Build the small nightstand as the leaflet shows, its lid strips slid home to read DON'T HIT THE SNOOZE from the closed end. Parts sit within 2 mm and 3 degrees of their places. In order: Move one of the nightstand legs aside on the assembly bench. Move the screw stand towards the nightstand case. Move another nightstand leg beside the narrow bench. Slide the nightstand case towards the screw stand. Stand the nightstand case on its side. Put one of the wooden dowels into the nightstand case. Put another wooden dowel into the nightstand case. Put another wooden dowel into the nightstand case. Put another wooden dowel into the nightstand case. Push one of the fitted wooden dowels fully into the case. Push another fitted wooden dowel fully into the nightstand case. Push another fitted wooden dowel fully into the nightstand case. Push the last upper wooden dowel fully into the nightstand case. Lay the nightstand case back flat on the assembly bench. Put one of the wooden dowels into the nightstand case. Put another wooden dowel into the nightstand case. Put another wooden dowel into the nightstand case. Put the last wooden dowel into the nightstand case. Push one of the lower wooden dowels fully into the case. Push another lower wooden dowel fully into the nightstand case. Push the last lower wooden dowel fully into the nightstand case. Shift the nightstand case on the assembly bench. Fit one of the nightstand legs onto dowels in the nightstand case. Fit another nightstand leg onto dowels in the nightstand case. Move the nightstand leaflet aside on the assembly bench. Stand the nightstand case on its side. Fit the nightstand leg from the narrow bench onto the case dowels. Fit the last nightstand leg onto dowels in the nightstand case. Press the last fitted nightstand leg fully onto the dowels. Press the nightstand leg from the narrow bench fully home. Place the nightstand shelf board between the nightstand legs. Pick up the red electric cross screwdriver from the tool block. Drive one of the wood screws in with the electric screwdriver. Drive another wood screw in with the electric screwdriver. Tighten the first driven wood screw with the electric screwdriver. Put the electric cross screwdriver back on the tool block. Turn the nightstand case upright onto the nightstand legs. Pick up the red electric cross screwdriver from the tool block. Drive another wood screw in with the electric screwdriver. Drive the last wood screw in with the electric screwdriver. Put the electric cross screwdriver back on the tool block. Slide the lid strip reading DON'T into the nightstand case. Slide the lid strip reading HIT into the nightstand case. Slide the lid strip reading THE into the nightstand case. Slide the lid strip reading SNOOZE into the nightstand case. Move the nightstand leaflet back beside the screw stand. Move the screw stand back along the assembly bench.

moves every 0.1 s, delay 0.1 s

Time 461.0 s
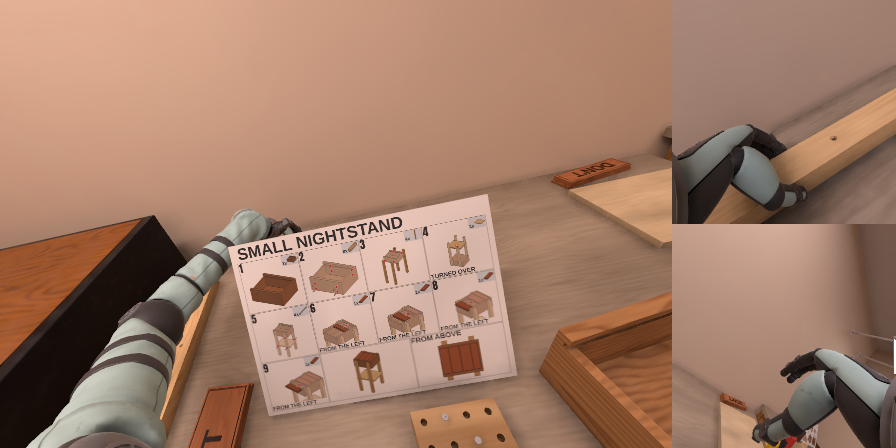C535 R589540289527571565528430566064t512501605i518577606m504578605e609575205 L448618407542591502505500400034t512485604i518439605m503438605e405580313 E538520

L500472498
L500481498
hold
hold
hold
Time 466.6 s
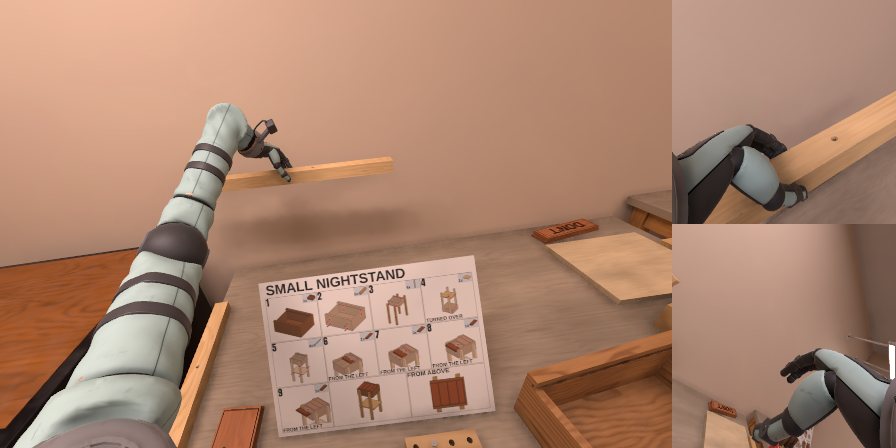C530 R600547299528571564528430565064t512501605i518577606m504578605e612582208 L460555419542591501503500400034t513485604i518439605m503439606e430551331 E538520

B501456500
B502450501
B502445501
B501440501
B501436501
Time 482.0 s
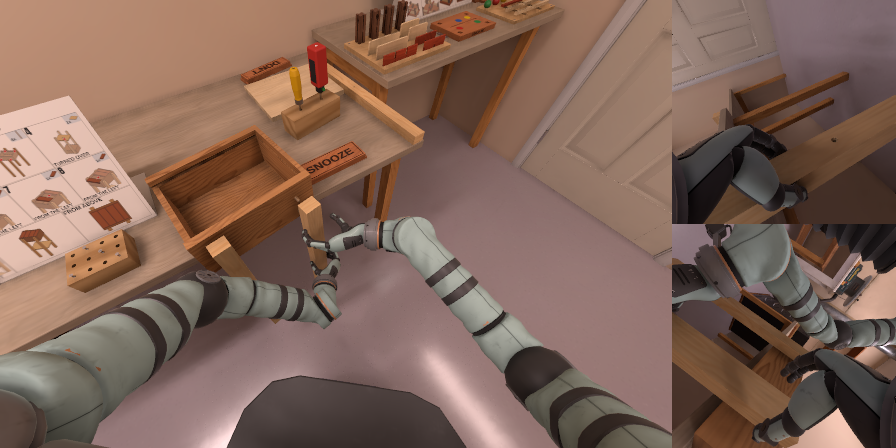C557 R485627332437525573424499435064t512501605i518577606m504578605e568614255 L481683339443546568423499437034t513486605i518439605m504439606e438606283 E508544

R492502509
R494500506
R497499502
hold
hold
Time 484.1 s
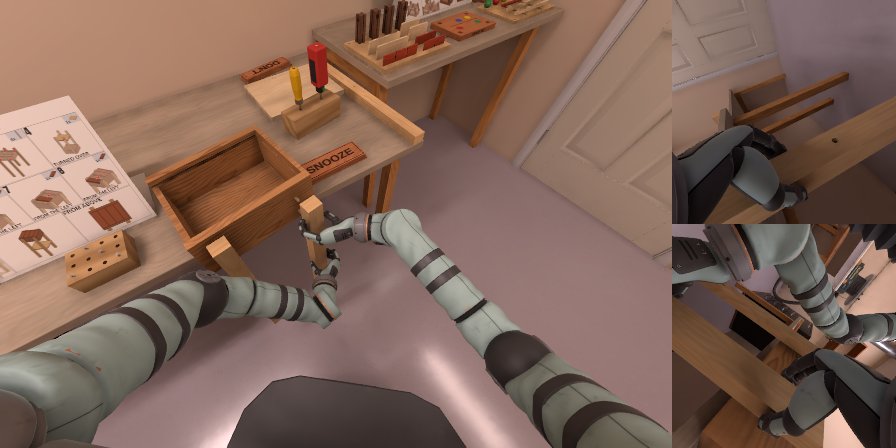C557 R481629337437525573424499435038t513509605i518559606m504561606e563612259 L481683338443546568423499437034t512486604i518440605m504439606e438606283 E508544

Rt504541486i499477491m500486495
Rt504544483i499473489m500485494
Rt505544482i499472488m500483494
hold
hold
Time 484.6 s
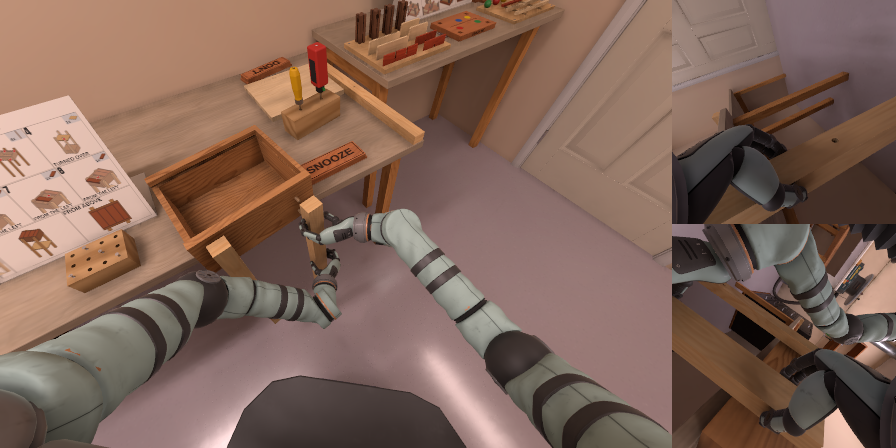C557 R481629337437525573424499435033t513513604i520558605m503559605e563612259 L481683338443546568423499437034t512486604i518439605m504439606e438606283 E508544

R500499499
hold
L500498499t502474493i499517495m500510496
Lt500491499i500506499m500504499
Lt500501500i500499500m500499500
L500497499t500501500i500499500m500499500
Lt500501500i500498500m500498500
Lt500502500i500498500m500498500
Lt500505500i500495500m500495500
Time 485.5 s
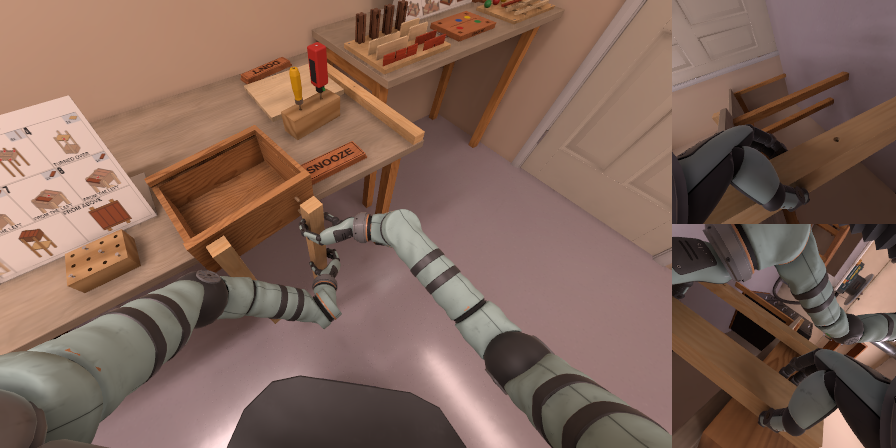C557 R481629337437525573424499435033t514513605i521558605m503559605e563612259 L481683338443546568423499437039t513488605i518437606m504437606e438606283 E508544

Lt500508500i500490500m500491500
Lt500510500i500487500m500487500
Lm500490499
hold
Lt500501500
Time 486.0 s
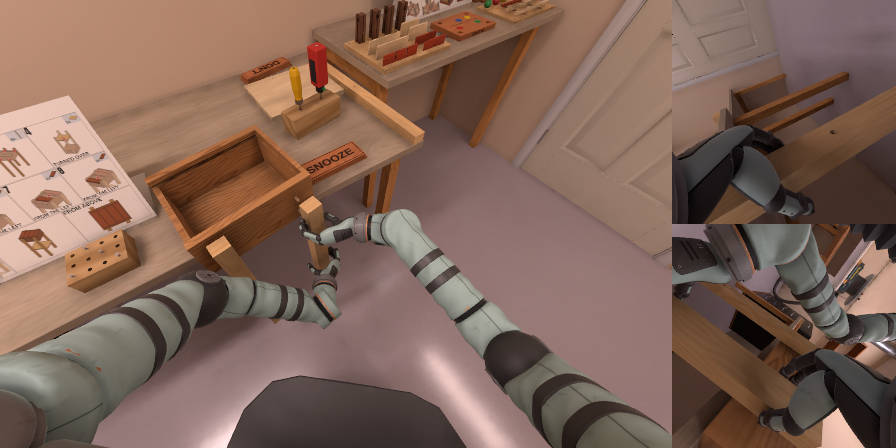C557 R481629337437525573424499435033t514513605i521558605m503559605e563612259 L481683338443546568423499437062t513498605i518424606m504424606e438606283 E508544

hold
hold
hold
hold
L501498498
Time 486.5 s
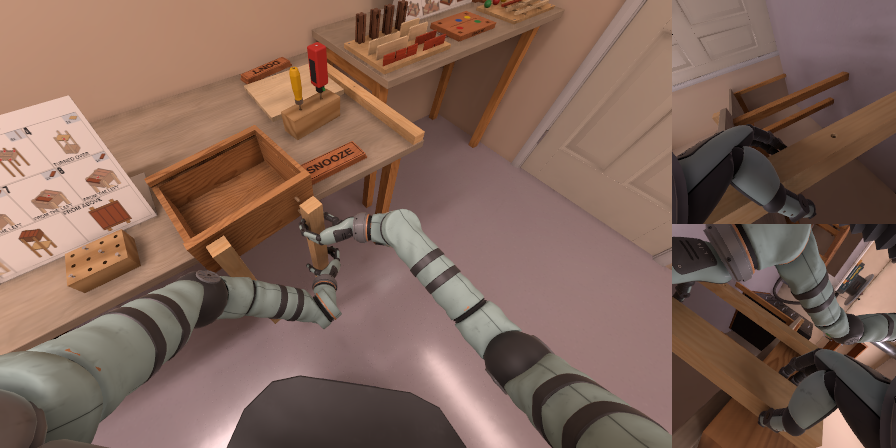C557 R481629337437525573424499435033t514513605i521558605m503559605e563612259 L481683338443546568423499437065t513499605i518422606m504422605e438606283 E508544

Ri495472488m501483493 L504495495
L508491490
L514486482
L517481475501499499500e500503496
L512471471504494496500e494506492
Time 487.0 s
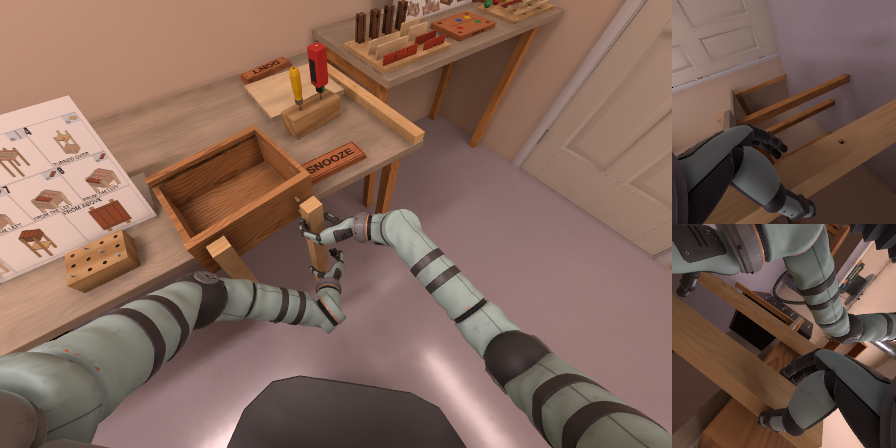C557 R481629337437525573424499435033t514513605i520558605m503559605e563612259 L484680334443546568423499437065t513499605i518422606m504422605e437607282 E508544

L504461469507489494500e488511485
L498456470508487493500e486514480
L495454473509486492500e488515476
L494454475510486492500e491515474
L493453477510486492500e495515473
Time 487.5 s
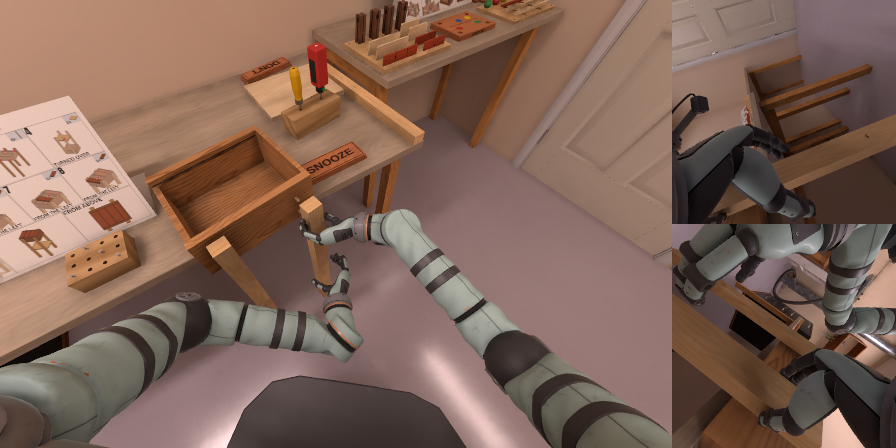C557 R481629337437525573424499435033t514512605i520558605m503559605e563612259 L486660318437547562436514424065t513499605i518422606m504422605e431613274 E508544

L492453479510486492500e497513474
L491452481510486491500
L490452484510487491500
L489452487510487491500
L487451490510487491500
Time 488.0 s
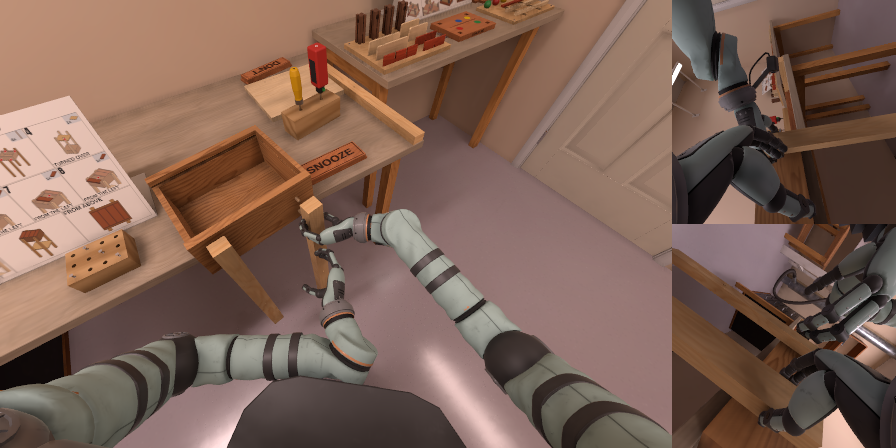C557 R481629338437525573424499435033t514512605i520558605m503559605e563612259 L482635308431549553461537415065t513499605i518422606m504422605e429620260 E508544

L486451493510487490500e511508479
L485451496510488490500
L484451499510488490500
L482451503510488490500
L480451507509489489500
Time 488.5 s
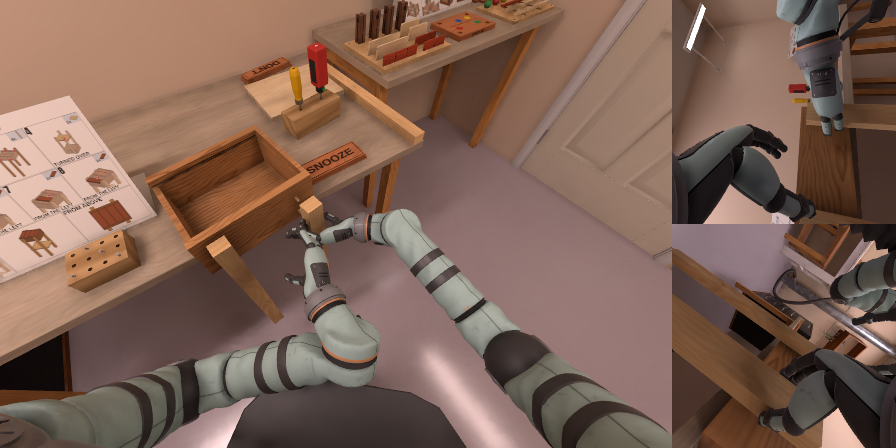C557 R481629338437525573424499435033t514512605i520558605m503559605e563612259 L474609305430555545490555417065t513499605i518422606m504422605e434623252 E508544

L479451512509490488500e513494520
L478452516509490488500e513491526
L478455520509490489500e512489529
L477458524508491489500
L476462529507493488500
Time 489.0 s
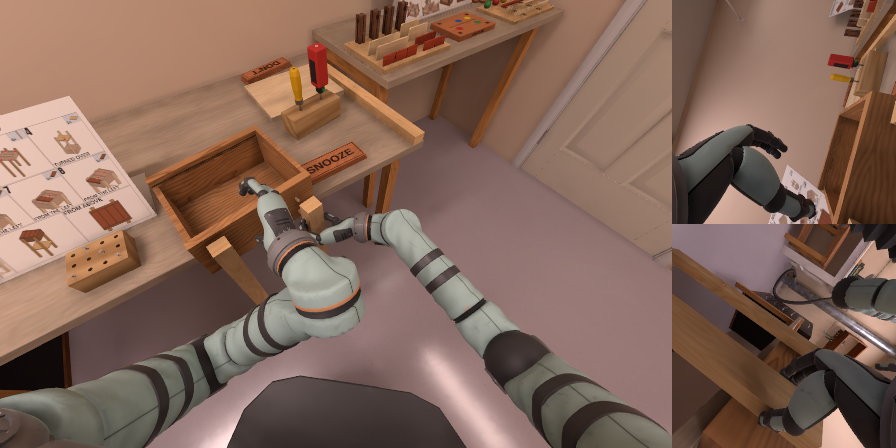C557 R481629338437525573424499435033t514512605i520558605m503559605e563612259 L462584313435564541520566428065t513499605i518422606m504422605e442619262 E508544

L475466533507494488500
L475471536506494489500
L476475540505495489500e498480530
L477481543504496489500e494480529
L477487546503498489500e492481525
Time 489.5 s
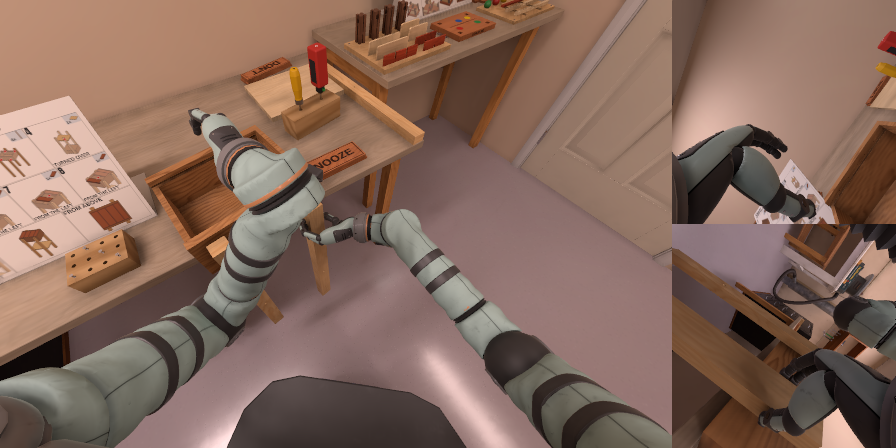C557 R481629337437525573424499435033t514512605i520558605m503559605e563612259 L449568332446574540543565438065t513499605i518422606m504422605e446610278 E508544

L479494547501499489500e491483521
L480501548500499489500e489483518
L483509548499500490500e487485515
Rt502544481i497471487 L486515547498502491500e487487513
L488521545497502491500e487488511
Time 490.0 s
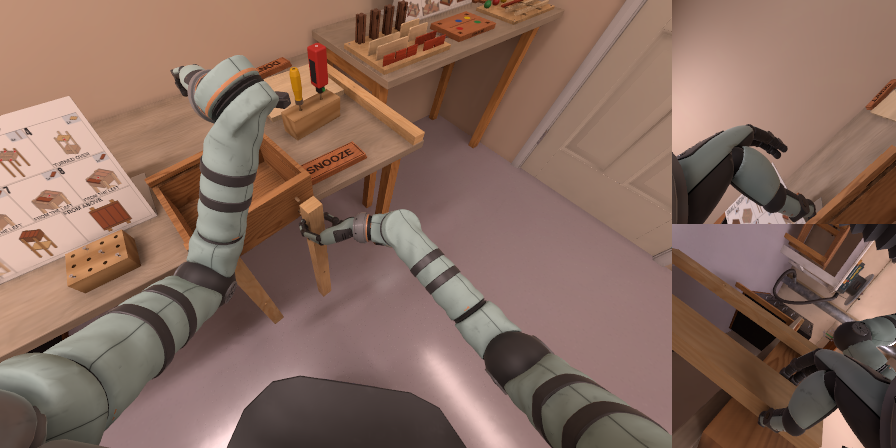C557 R481629337437525573424499435033t514512605i520558605m503559605e563612259 L438568358460584538558555440065t513499605i518422606m504422605e442601289 E508544

L491526543496502492500e487488511
Rt503544482i500472489 L494532539495503493500
Rm502482492 L496536536494504493500
L499539533494504494500
Ri502473489 L500541531493504495500
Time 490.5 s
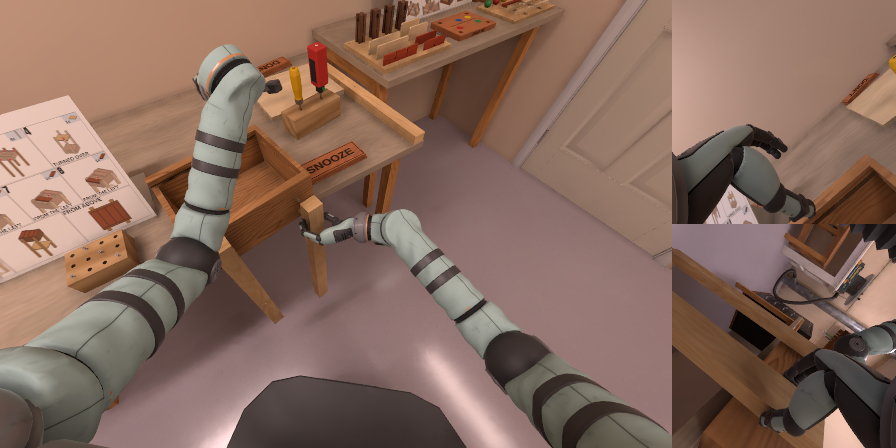C557 R481629337437525573424499435033t513513604i515559605m503559605e563612258 L434584380474592530563539433065t513499605i518422606m504422605e436595294 E508544

Rm500484493 L502544527493504495500
L502544522494503496500
L499541515497502498500e495492505
Ri499472488 L496536509499502499500
L495527504500501499500
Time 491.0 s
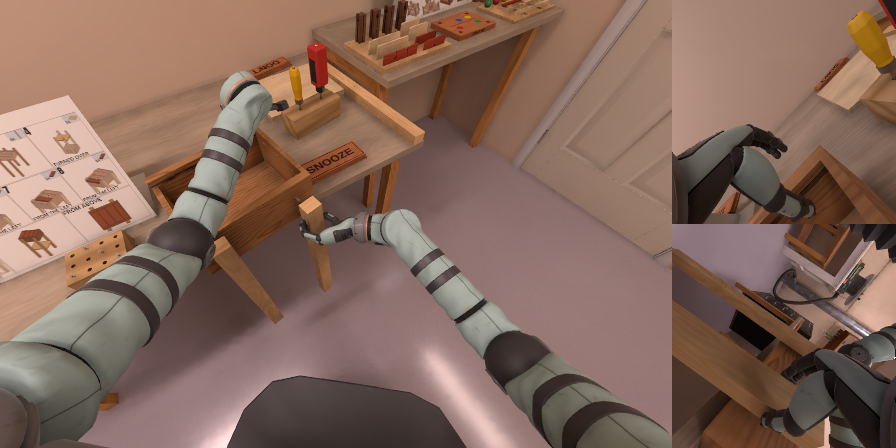C557 R481629337437525573424499435033t511513604i518558605m505559605e563612258 L435607394482596520562527426065t513499605i518422606m504422605e435589298 E508544

L497516502
R501497499501500500500 L499507500
L500501499
hold
hold
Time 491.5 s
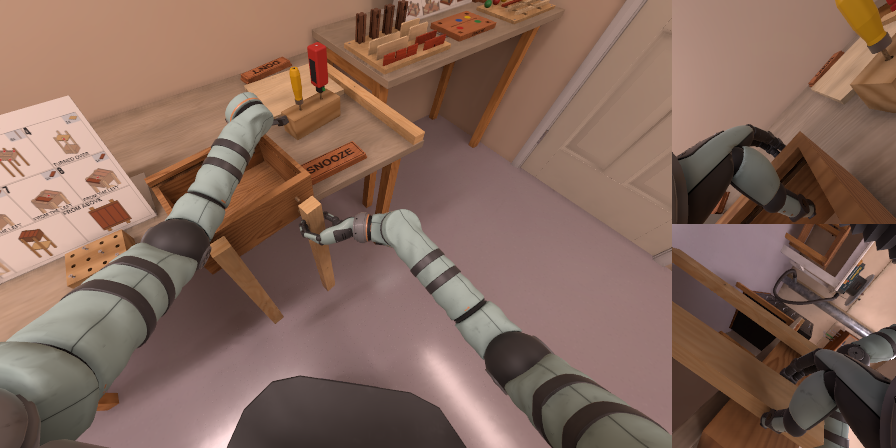C557 R481629337437525574424499435033t511513604i519558605m506559605e563612258 L433616396483597520561526425065t513499605i518422606m504422605e434589298 E508544

Rt506544481i498471487
hold
Ri499472488 L501497498
hold
Ri502473489
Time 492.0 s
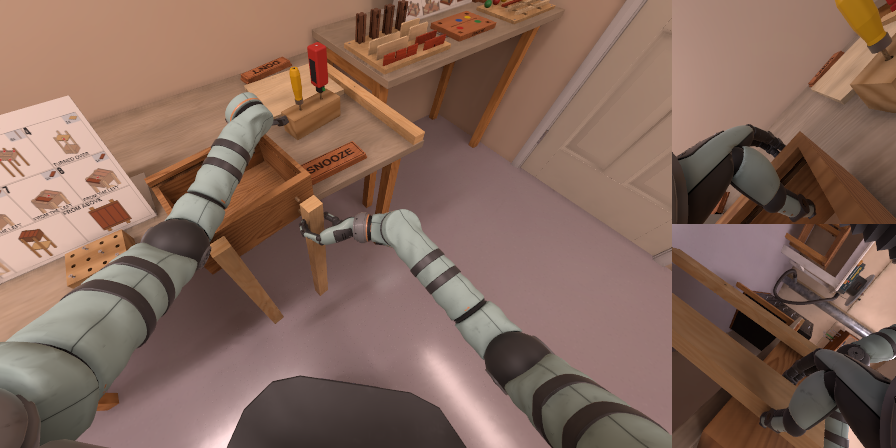C557 R481629337437524574424500435033t513513604i515559605m505559605e563612258 L433616396483596520561526425065t513499605i518422606m504422605e434589298 E508544

L501498498
hold
hold
Lt500497500i500504500m500505500
Rt501543482i504474490
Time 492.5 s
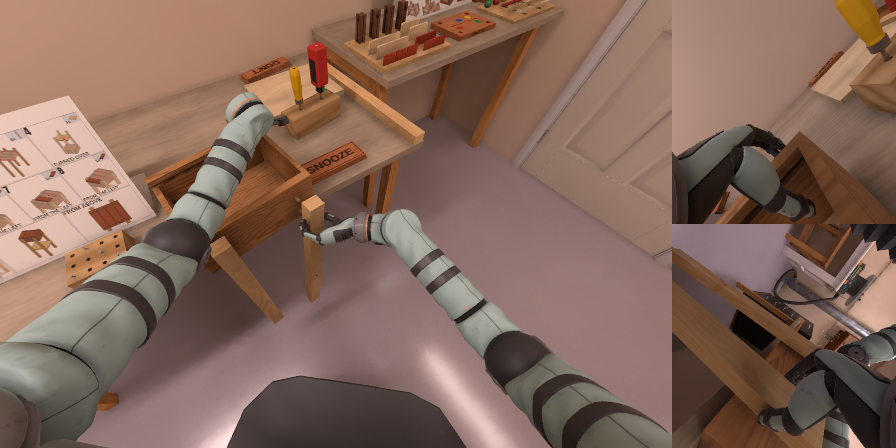C557 R481629337437524574424500435033t515513604i513558605m504558605e563612258 L434616396483596520561526425065t513499605i518422606m504422605e434589298 E508544

Lt500497500i500504500m500505500
Lt500497500i500504500m500505500
Rt501544482i501472489 Lt500497500i500504500m500505500
Lt500497500i500504500m500505500
Lt500497500i500504500m500505500
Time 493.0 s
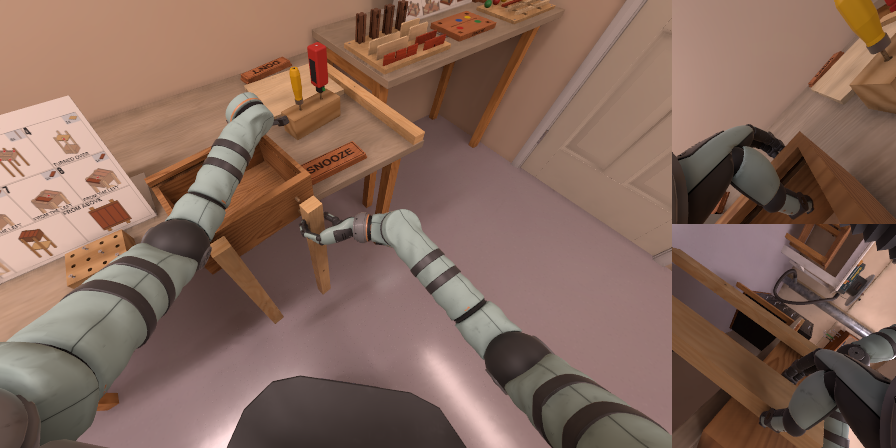C557 R481629337437524574424500435033t512513604i516559605m505559605e563612258 L434616396483596520561526425053t513495605i518429606m504430605e434589298 E508544

Lt500497500i500504500m500505500
Lt500496500i500505500m500505500
Li500505500m500505500
Lt500496500i500505500m500505500
Lt500496500i500506500m500505500
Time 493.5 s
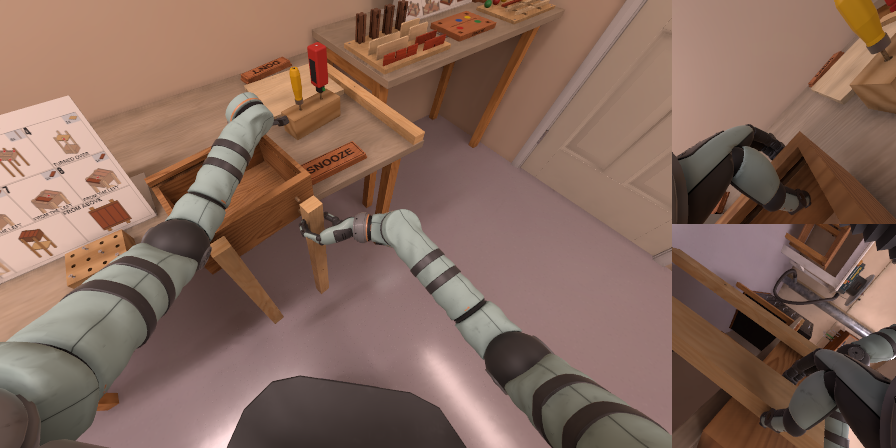C557 R481629337437524574424500435033t512513604i515559605m505559605e563612258 L434616396483596520561526425042t513490605i518435606m504437605e434589298 E508544

Lt500495500i500506500m500505500
Lt500495500i500506500m499505500
Lt500495500i500506500m499505500
Lt500494500i500506500m500505500
Lt500494500i500506500m500505500
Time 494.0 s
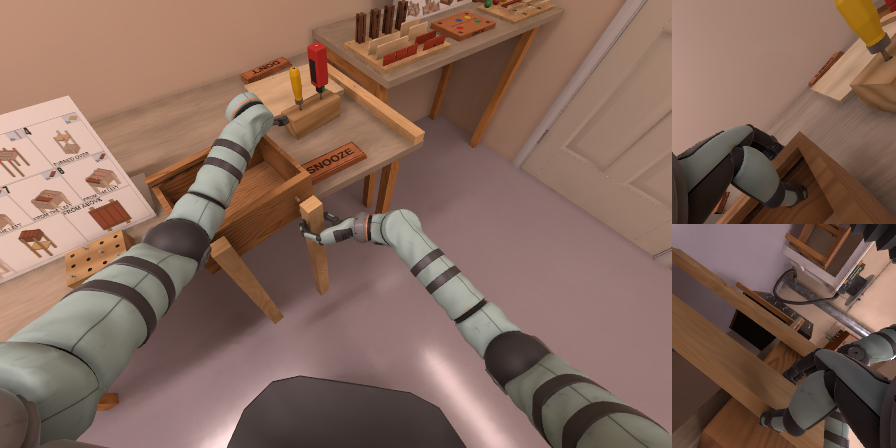C557 R481629337437524574424500435033t512513604i515559605m505559605e563612258 L434616396483596520561526425025t513483605i518445606m503446605e434589298 E508544

Lt500494500i500507500m501500500
Lt500494500i500501500m500499500
Lt500498500i500504499m500502500
Lt501483495i499514495m500507498
Lt503469486i498525489m500513495
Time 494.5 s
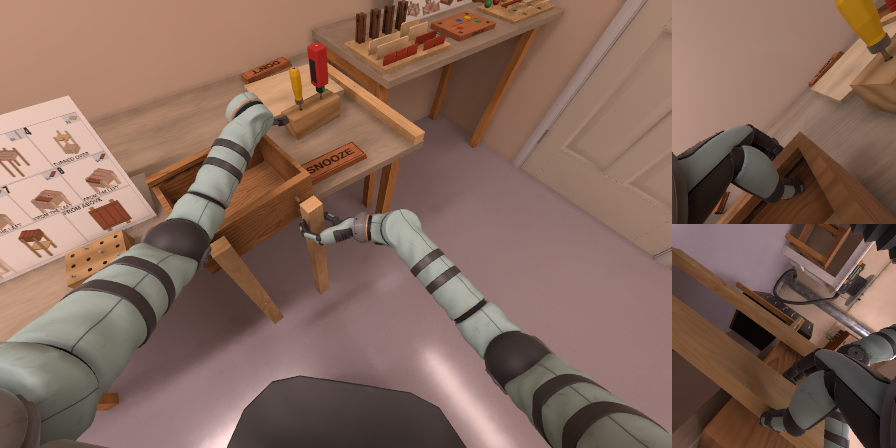C557 R481629337437524574424500435033t512513604i515559605m505559605e563612258 L434616396483596520561526425018t513478605i518447606m503447606e434589298 E508544

Lt505460477i497531483m501516492
hold
Lt505460477i497531482m501516492
hold
hold
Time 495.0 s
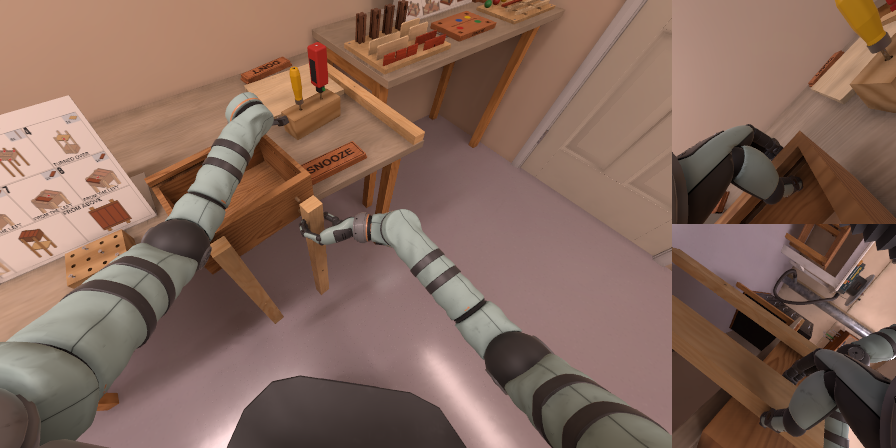C557 R481629337437524574424500435033t512513604i515559605m505559605e563612258 L433616396483597520561526425014t513475604i519449606m506449606e434589298 E508544

hold
R496497503
R492496507500501499500
R491496508 Lt506460477m496517491
R491496506500501499500
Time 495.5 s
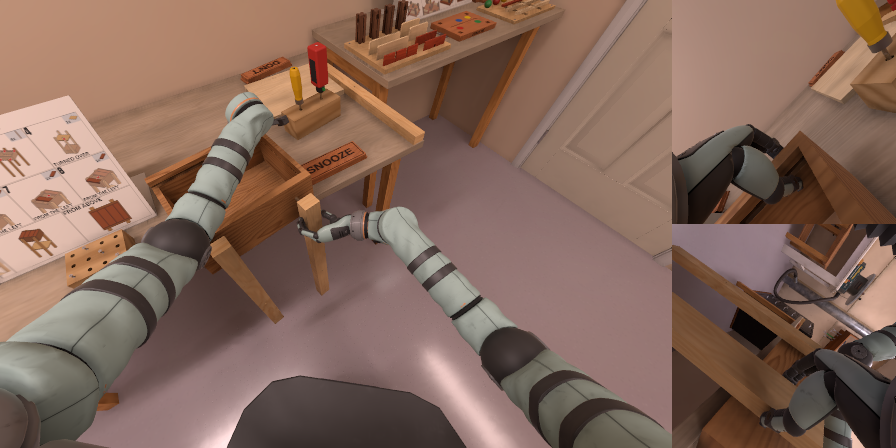C557 R479629339437525574424500435033t512513604i515559605m505559605e561611260 L433616396483597520562526426014t513475604i519449606m509449605e434589298 E508544

R495496503
hold
hold
hold
hold
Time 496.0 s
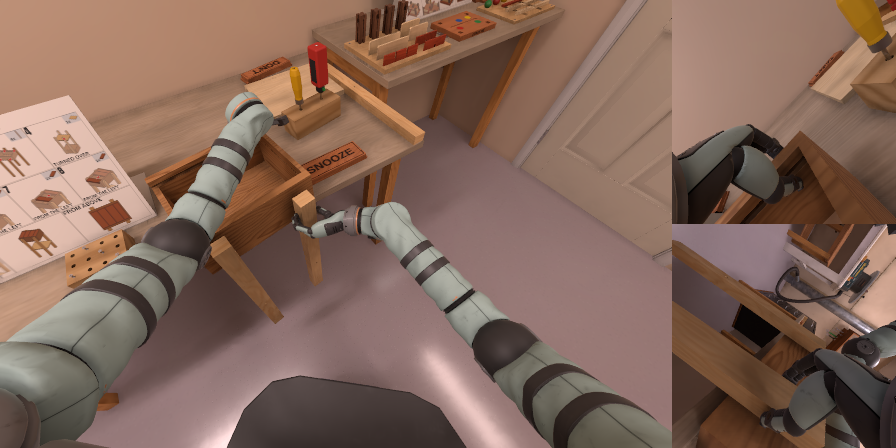C557 R477628341438526574423501436033t512513604i515559605m505559605e559610262 L434616396483597520562526426014t514476604i519449606m508449605e434589298 E508544

hold
hold
hold
R500498500 Lt507460477i497531483m496518490
R499498501499500500500
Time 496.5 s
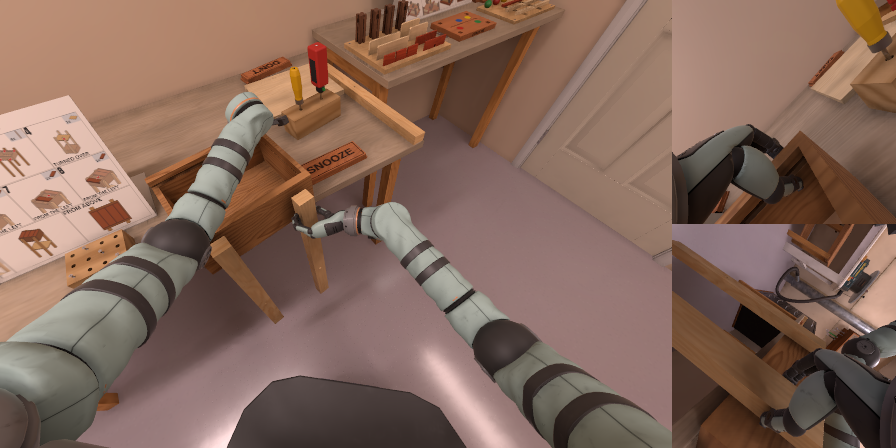C557 R477628341438526574423501436033t512513604i515559605m505559605e559610262 L434616396483597520562526426014t514476604i519449606m508449605e434589298 E508544

R499497502
R499497501 Lm501516492
hold
R501498499
hold
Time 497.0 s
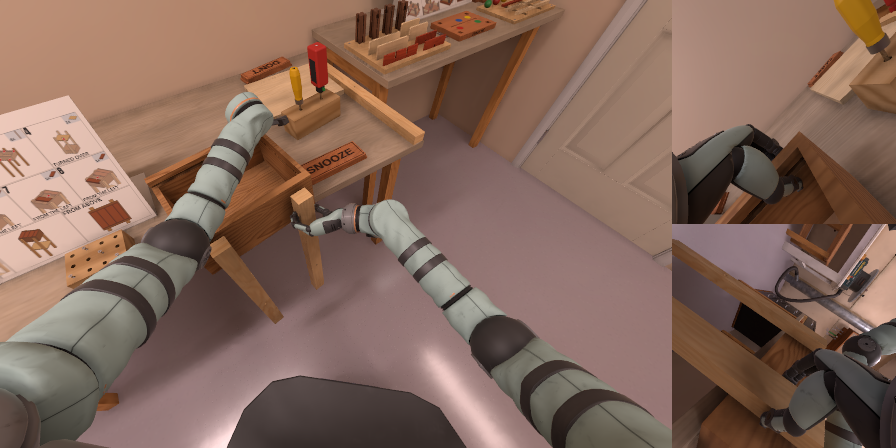C557 R476628342438526574423500436033t512513604i515559605m505559605e558609263 L434616396483597520561526425014t513475604i518449606m503449606e434589297 E508544

hold
R499499501
R496499505
R493498508
R493498508
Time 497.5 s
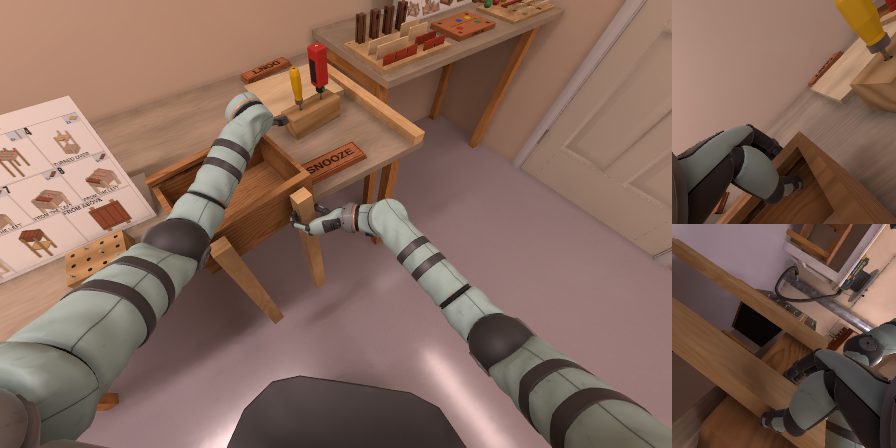C557 R475628344438526574423500436033t511513604i515559605m505559605e557608265 L433616396483597520561526425014t513475604i518449606m503448606e434589298 E508544

R494498506t506543482i501472488 Lt507462478i498533481m501517491
R494498505
hold
Ri497473488m498485495
R496500504 Lt505462478i498533482
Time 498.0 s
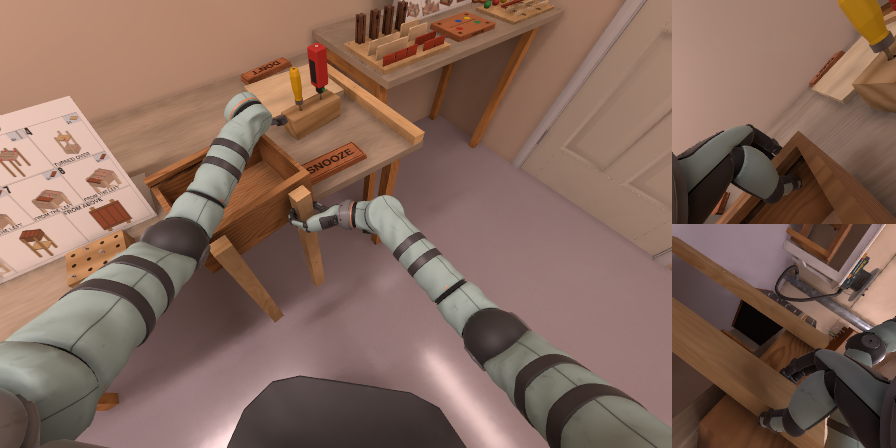C557 R474628345438526574423500436033t514512604i520557605m506558604e555607266 L433616397483596520561526425013t513474604i518448607m500448606e433589298 E508544

hold
hold
R496499504
hold
hold
R496498503
